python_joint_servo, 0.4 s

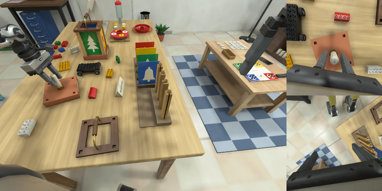R joints 126 46 -98 110 -60 98 -115, 366 -171 1111, 0 0 -100, 0 100 0, 110. L joints 84 73 -98 59 -69 78 -95, 438 536 864, 6 -25 -97, -98 -21 -1, 40. Torso joints 386. Base. Head 16 48. Camera 116 22 1258, 64 18 -74, 28 -96 0
right.servo_j([2.201, 0.797, -1.708, 1.929, -1.049, 1.714, -2.002])
right.gripper.move(0.110)
left.servo_j([1.472, 1.266, -1.715, 1.027, -1.202, 1.361, -1.665])
left.gripper.move(0.040)
torso.move(0.386)
base.move(0.000, 0.000, 0.000)
head.move(0.279, 0.838)

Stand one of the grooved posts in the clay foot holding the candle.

left.servo_j([1.528, 1.276, -1.692, 1.010, -1.228, 1.445, -1.656])
